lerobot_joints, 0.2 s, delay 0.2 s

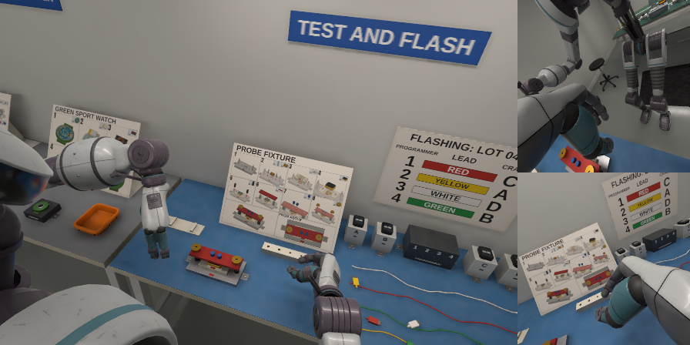R joints 16 47 2 128 50 -47 64, 611 -250 129, 26 75 -61, 95 -32 0, 11, tips 21 36 153, 23 81 155, 9 54 93. L joints 75 50 -54 126 105 -88 -59, 449 108 162, -1 -1 -100, 64 77 -1, 38, tips 22 -29 153, 33 -87 154, 9 -87 154. Torso joints 460. Camera 50 -398 858, 72 37 -59, 49 -87 4
{"right_j1.pos": 15.6, "right_j2.pos": 46.7, "right_j3.pos": 2.0, "right_j4.pos": 128.3, "right_j5.pos": 50.3, "right_j6.pos": -47.1, "right_j7.pos": 64.5, "right_grip.pos": 10, "right_thumb_x.pos": 21.4, "right_thumb_y.pos": 35.5, "right_thumb_z.pos": 153.5, "right_index_x.pos": 23.3, "right_index_y.pos": 80.5, "right_index_z.pos": 154.5, "right_middle_x.pos": 8.9, "right_middle_y.pos": 54.0, "right_middle_z.pos": 92.9, "left_j1.pos": 75.0, "left_j2.pos": 49.9, "left_j3.pos": -53.7, "left_j4.pos": 126.2, "left_j5.pos": 104.7, "left_j6.pos": -88.5, "left_j7.pos": -59.4, "left_grip.pos": 32, "left_thumb_x.pos": 21.5, "left_thumb_y.pos": -28.8, "left_thumb_z.pos": 153.1, "left_index_x.pos": 33.3, "left_index_y.pos": -87.4, "left_index_z.pos": 154.2, "left_middle_x.pos": 8.8, "left_middle_y.pos": -87.0, "left_middle_z.pos": 154.0, "t1.pos": 459.8}

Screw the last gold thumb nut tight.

{"right_j1.pos": 15.6, "right_j2.pos": 46.6, "right_j3.pos": 2.0, "right_j4.pos": 128.3, "right_j5.pos": 50.2, "right_j6.pos": -47.2, "right_j7.pos": 64.5, "right_grip.pos": 9, "right_thumb_x.pos": 21.3, "right_thumb_y.pos": 35.3, "right_thumb_z.pos": 153.4, "right_index_x.pos": 23.2, "right_index_y.pos": 80.7, "right_index_z.pos": 154.5, "right_middle_x.pos": 8.9, "right_middle_y.pos": 54.0, "right_middle_z.pos": 93.0, "left_j1.pos": 74.6, "left_j2.pos": 51.6, "left_j3.pos": -52.7, "left_j4.pos": 128.7, "left_j5.pos": 106.4, "left_j6.pos": -88.4, "left_j7.pos": -58.1, "left_grip.pos": 32, "left_thumb_x.pos": 21.6, "left_thumb_y.pos": -28.7, "left_thumb_z.pos": 153.1, "left_index_x.pos": 33.3, "left_index_y.pos": -87.4, "left_index_z.pos": 154.1, "left_middle_x.pos": 8.3, "left_middle_y.pos": -86.4, "left_middle_z.pos": 154.0, "t1.pos": 459.8}
